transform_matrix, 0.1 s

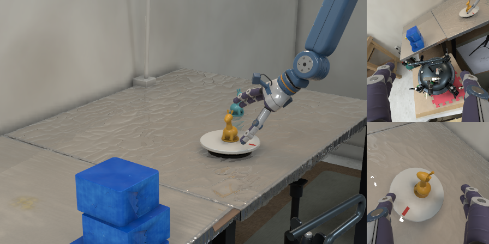R 669 -438 88, 59 -41 -69, -18 -91 38, 126, tips 0 -75 145, 12 74 147, -12 75 147. L 592 280 299, 63 -50 -60, -78 -46 -43, 126, tips 0 75 145, 12 -74 147, -12 -74 147. Camera 1124 1018 621, -19 -92 -34, -98 20 0
right matrix: 0.783 -0.179 0.595 0.669 0.102 -0.907 -0.408 -0.438 0.613 0.380 -0.693 0.088; gripper: 0.126; thumb: 0.000 -0.075 0.145; index: 0.012 0.074 0.147; middle: -0.012 0.075 0.147
left matrix: 0.065 -0.777 0.626 0.592 -0.732 -0.464 -0.499 0.280 0.679 -0.426 -0.599 0.299; gripper: 0.126; thumb: 0.000 0.075 0.145; index: 0.012 -0.074 0.147; middle: -0.012 -0.074 0.147

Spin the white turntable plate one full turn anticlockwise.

right matrix: 0.811 -0.061 0.581 0.662 0.236 -0.876 -0.422 -0.443 0.535 0.479 -0.696 0.095; index: 0.012 0.073 0.147; middle: -0.012 0.074 0.147
left matrix: 0.067 -0.777 0.625 0.592 -0.732 -0.464 -0.499 0.281 0.678 -0.425 -0.600 0.299
